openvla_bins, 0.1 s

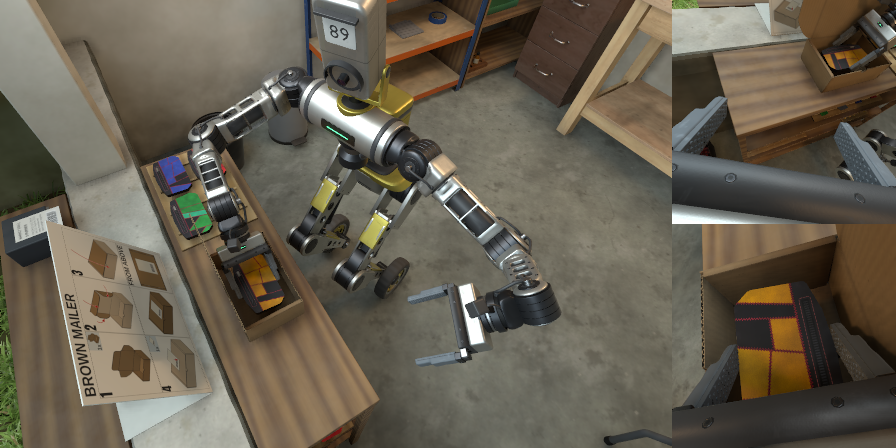R -195 149 969, 33 91 26, -86 40 -31, 91. L 157 199 735, -83 33 45, -1 -81 58, 110. Base. Camera 1681, 2 -58 -81

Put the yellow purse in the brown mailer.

127 133 135 128 128 128 181 128 128 128 128 128 128 255 128 128 128
